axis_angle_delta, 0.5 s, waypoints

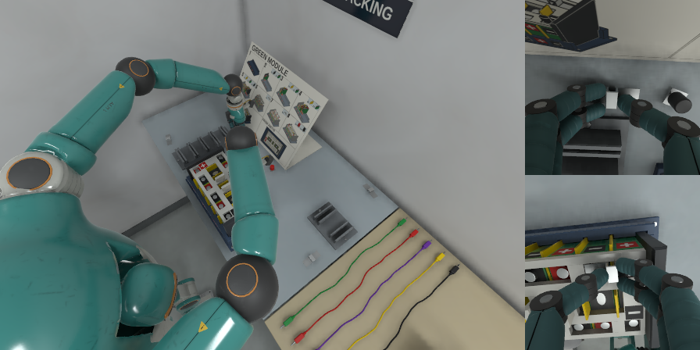R 427 176 125, 0 0 -100, 15 -99 0, 7, tips 0 -13 145, 12 11 146, -12 12 146. L 514 514 16, 0 0 -100, 20 -98 0, 11, tips 0 13 143, 12 -15 144, -12 -15 144. Base. Camera 337 -166 770, 20 50 -84, 91 -41 -2

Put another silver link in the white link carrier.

right position: 0.1 0.0 0.0; rotation: 0.85 -0.37 0.36 0.1; gripper: 1.2; thumb: 0.0 -0.3 0.0; index: 0.0 0.3 0.0; middle: 0.0 0.3 0.0
left position: 0.0 0.0 0.1; rotation: 0.02 -0.04 1.00 0.8; gripper: 0.0; thumb: 0.0 -0.5 -0.1; index: 0.0 0.3 0.0; middle: 0.0 0.3 0.0
base: 0.0 0.0 0.0
